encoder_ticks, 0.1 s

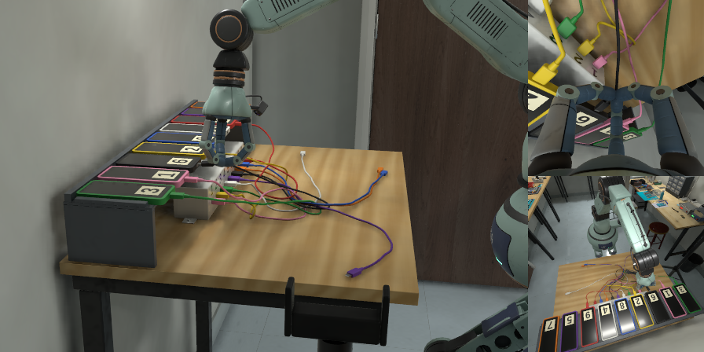R joints -8 35 72 13 60 -112, 580 145 108, 2 23 -97, -40 89 20, 0, tips 0 -9 133, 6 4 132, -4 4 133. Torso joints 198. Base. Camera 321 1302 474, 15 -94 -31, -99 -16 1
1952,2449,2864,2200,2732,777,0,0,-9,133,6,4,132,-4,4,133,198,0,0,2048

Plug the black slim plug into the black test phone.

1943,2438,2885,2194,2696,848,0,0,3,124,-8,-4,119,12,-7,118,198,0,0,2048
